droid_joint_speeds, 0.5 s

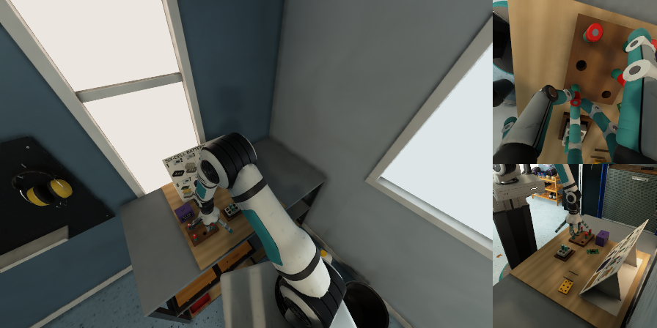R joints -31 43 112 0 25 49, 466 249 882, 0 0 -100, 95 -31 0, 13, tips 0 -14 146, 107 -35 134, 9 13 146, -8 12 146, -107 -35 134. Torso joints 790. Base. Camera 22 170 1739, 69 -17 -70, -23 -97 0

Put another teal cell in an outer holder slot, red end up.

[0.16, -0.28, 0.07, 0.00, 0.21, -0.21, 1.00, 0.000, 0.002, 0.000, -0.016, 0.005, 0.012, -0.001, -0.003, 0.000, 0.001, -0.003, 0.000, 0.014, 0.005, 0.010, 0.000, 0.000, 0.000, 0.000]
